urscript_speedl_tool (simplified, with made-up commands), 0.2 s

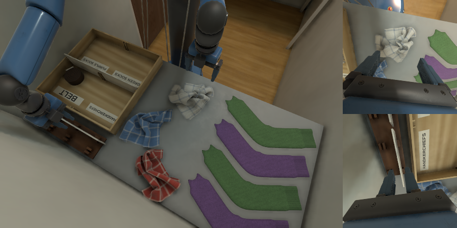R -407 567 207, 0 100 0, 48 0 88, 26. L 87 536 386, 0 100 0, 87 0 -49, 94. Base. Camera 731, -4 93 37, 100 4 0

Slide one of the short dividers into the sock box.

right: speedl(in_tool([-0.002, 0.002, 0.017, 0.00, 0.00, 0.00]), a=5)
right: rq_move(183)
left: speedl(in_tool([-0.001, 0.000, 0.015, 0.00, 0.00, 0.00]), a=5)
left: rq_move(0)
set_base([0.000, 0.000, 0.00])
